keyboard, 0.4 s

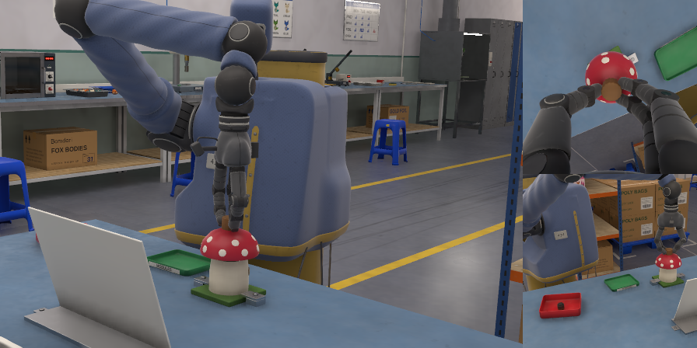R -47 349 1470, 0 100 0, -27 0 96, 22, tips 0 -23 176, 15 23 177, -15 20 177. Camera 1309, 1 17 99, 100 -3 0

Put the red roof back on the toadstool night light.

> a2 e39 x15 thumb 0 -1 0
